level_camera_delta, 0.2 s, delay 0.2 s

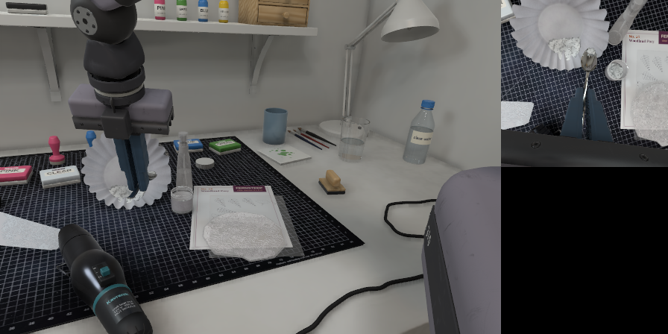R -173 266 532, -2 95 32, 100 2 1, 6. Camera 356, 2 40 92, 100 -5 0

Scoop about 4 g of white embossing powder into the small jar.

R528490487481540513494
